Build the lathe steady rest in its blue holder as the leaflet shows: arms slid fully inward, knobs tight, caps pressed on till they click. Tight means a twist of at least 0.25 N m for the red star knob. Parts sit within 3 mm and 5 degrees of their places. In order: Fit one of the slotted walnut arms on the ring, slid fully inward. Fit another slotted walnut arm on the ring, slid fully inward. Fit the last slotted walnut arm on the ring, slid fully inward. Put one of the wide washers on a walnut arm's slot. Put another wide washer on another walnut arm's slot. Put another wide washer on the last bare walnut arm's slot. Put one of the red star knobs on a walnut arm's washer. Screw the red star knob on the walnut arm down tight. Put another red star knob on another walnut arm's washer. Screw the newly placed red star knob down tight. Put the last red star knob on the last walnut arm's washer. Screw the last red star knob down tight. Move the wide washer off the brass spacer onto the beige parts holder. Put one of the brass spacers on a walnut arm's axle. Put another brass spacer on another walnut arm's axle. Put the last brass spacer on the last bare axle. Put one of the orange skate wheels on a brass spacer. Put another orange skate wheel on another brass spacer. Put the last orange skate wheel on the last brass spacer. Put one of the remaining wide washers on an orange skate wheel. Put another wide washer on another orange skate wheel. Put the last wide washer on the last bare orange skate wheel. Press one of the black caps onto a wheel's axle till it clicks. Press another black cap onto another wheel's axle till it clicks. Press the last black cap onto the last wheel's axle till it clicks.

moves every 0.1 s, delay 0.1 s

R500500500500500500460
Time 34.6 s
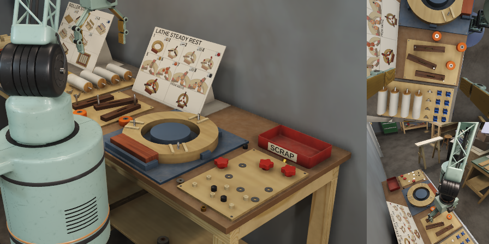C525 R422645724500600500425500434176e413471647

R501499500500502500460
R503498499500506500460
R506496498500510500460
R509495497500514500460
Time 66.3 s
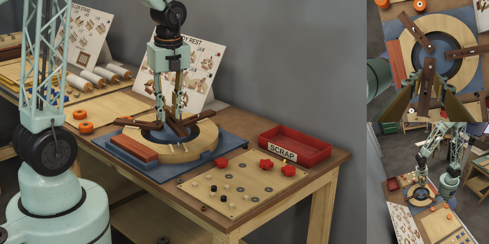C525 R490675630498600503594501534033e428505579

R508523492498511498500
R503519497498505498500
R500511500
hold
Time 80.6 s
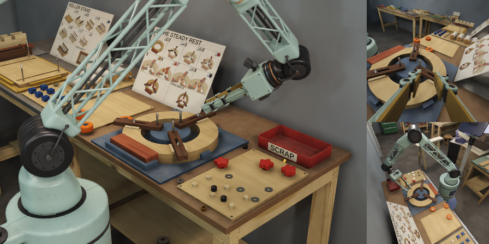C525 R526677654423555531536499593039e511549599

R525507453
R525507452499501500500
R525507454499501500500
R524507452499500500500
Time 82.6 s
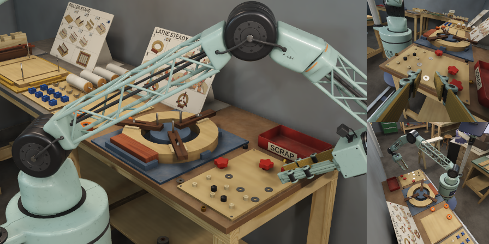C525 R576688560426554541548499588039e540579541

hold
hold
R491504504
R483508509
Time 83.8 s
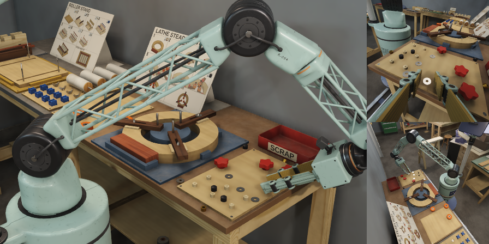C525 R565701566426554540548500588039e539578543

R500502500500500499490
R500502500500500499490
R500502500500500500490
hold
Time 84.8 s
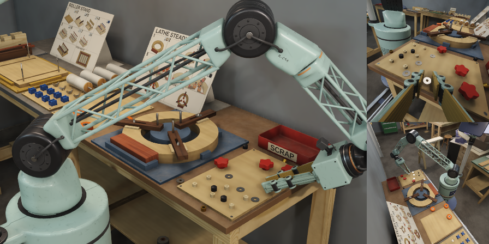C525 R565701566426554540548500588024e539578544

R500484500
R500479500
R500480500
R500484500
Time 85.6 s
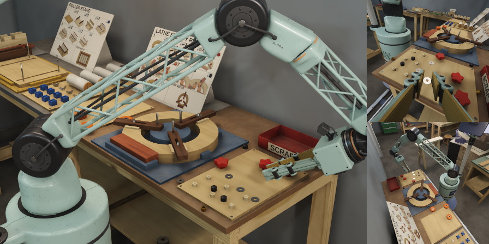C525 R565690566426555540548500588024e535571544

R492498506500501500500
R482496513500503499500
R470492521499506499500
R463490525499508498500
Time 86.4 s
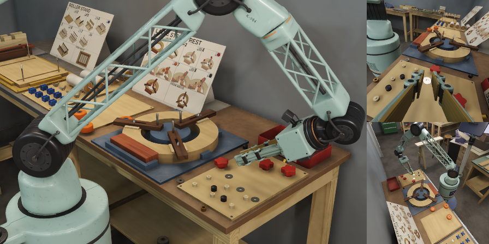C525 R542685583435556551561500579024e516548549

R456488530500509499500
R456488530500509500500
R456488530500509500500
R456488531501508500500
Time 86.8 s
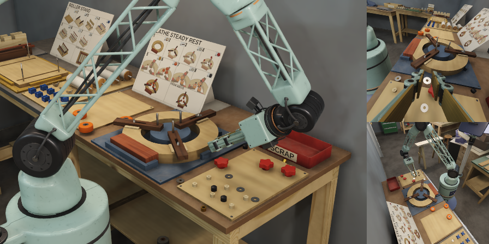C525 R525680594442557558570500571024e504537552

R456489530501509501500
R457492529501509502500
R462503526502509502500
R470515521502509502500
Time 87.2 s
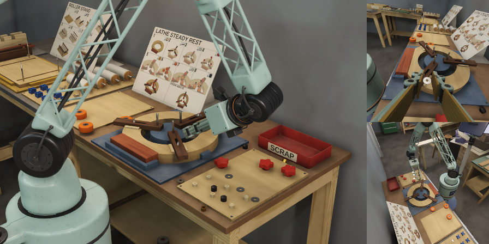C525 R505676608450556566579500561024e488527556

R483520511502507501500
R494518504
R500511500
R500504500499500501500
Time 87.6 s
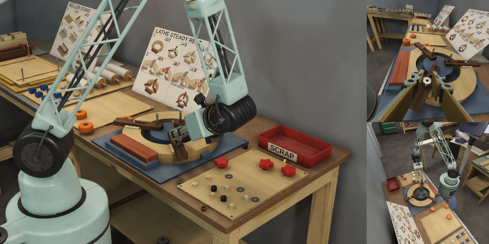C525 R497684614456554572585499552024e492529556

hold
hold
R499502500499500499500
R500505499
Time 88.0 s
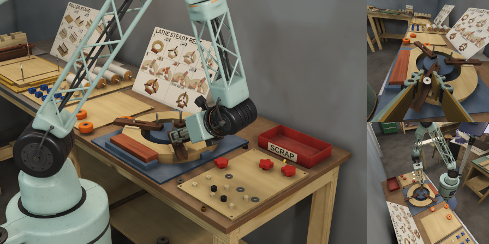C525 R497685614456554572585500552024e492529556

R500506500
R500506500
R500504500
hold
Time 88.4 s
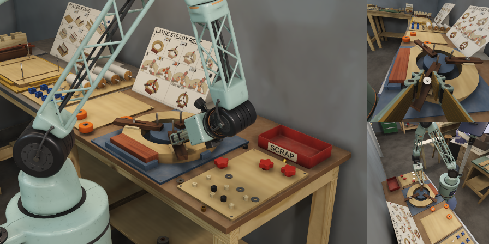C525 R497687614456555571585500552024e494530556

R500500500
hold
R500500500500500500510
hold
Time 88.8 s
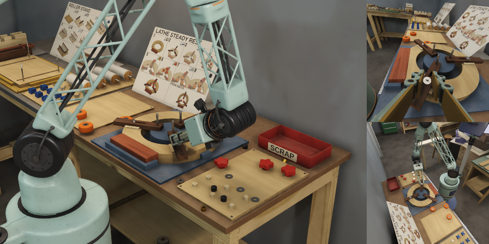C525 R497687614456555571585500552024e494530556

hold
hold
R500499500500500500505
R500491500
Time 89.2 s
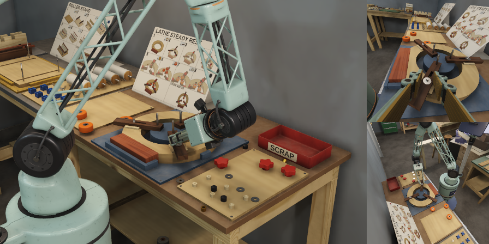C525 R497687614456555571585500552037e494530556

R501482499500499500500
R510477492500496499500
R521478485499493499500
R531488477500491500500
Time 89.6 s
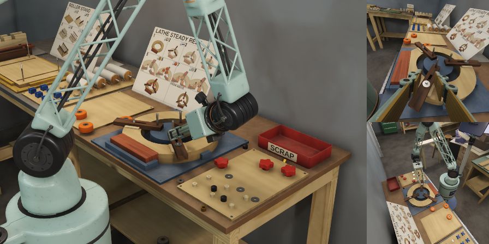C525 R500679611454556569583499555039e487526556

R537501473500491501500
R541510471501492501500
R539512472501493501500
R539513471500493501500
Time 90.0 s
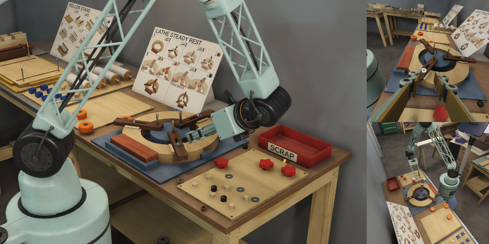C525 R516680600446556563576500565039e500534552

R540513471500493500500
R540512471500493500500
R539512471500494500500
R536512473500494500500
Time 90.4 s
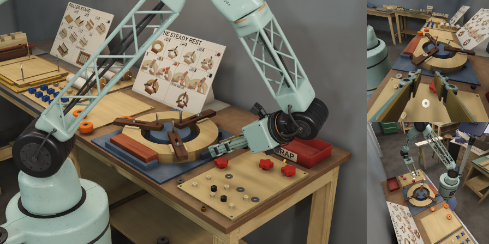C525 R531684589440555558569500572039e510543548

R532511476501494500500
R525509483501496500500
R516506488500497500500
R507503494
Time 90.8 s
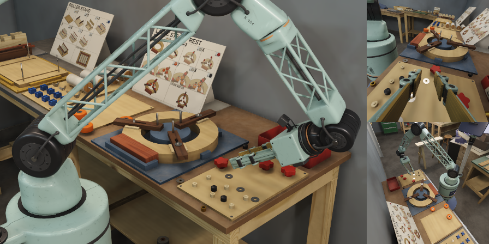C525 R546688578435554553563500578039e522556544

R503502498
hold
hold
R492504506
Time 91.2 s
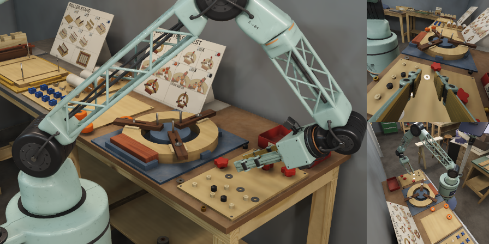C525 R547689577434555552562500578039e523556544

R485508512
R479512517
R479515517
R485517512
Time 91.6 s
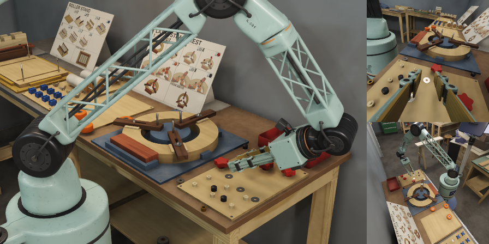C525 R541692581434554552562500578039e522555547

R494518505
R499516501
R500512500
R500507500
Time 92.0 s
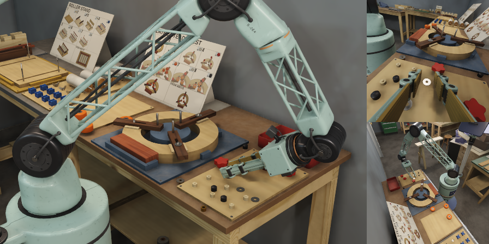C525 R537700585434554552562500579039e525558548

hold
R500502500499500499490
R500502500500500499490
R500502500500500499490
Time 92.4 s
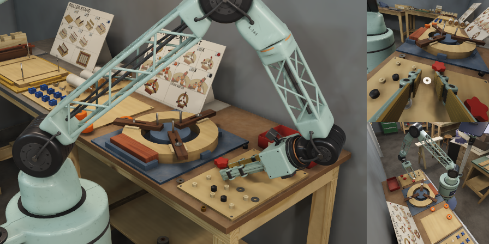C525 R537701585434554552562500579034e525558548

R501502500500501500493
hold
R501502501500500499500
R500498501
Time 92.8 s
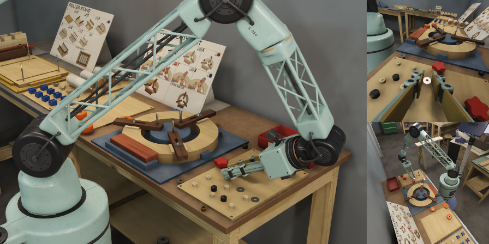C525 R537701585434554553562500578024e525559548

R500492500
R500485500
R501479500
R500480500
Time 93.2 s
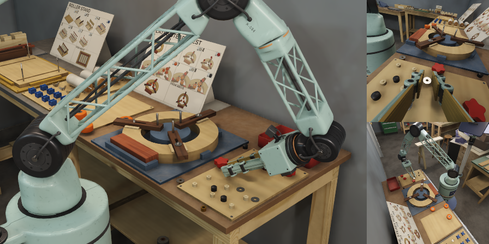C525 R537697585435555552562500578024e523556548

R500483500
R500490500
hold
hold
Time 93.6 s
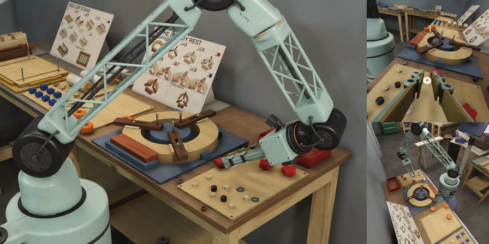C525 R537690585435555552562500578024e519551549

hold
R500489500500499501500
R498478502500498500500
R492467507500497500500
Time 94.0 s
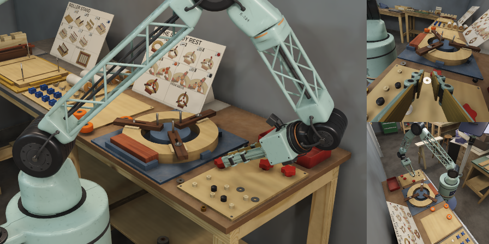C525 R537687585434555552562500579024e517549549

R484462514500496500500
R474470525500495500500
R465483533500494500500
R462494538500495501500
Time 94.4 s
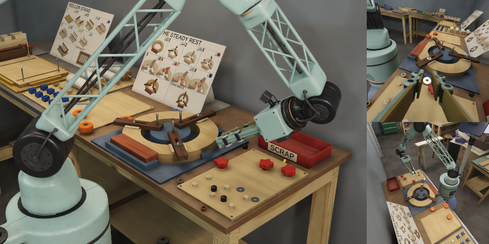C525 R531674591433556548558499582024e508540555

R460498538500496501500
R461500538501496501500
R460500538501496501500
R461500538500496501500
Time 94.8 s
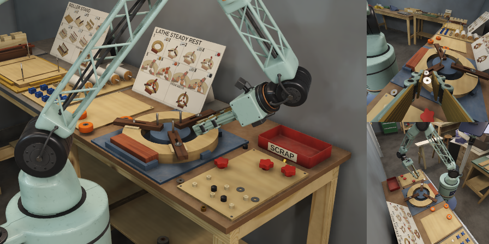C525 R511673609429556542551500586024e497532570

R460499538501496501500
R460500538501496500500
R460500538501497500500
R460500539501497500500
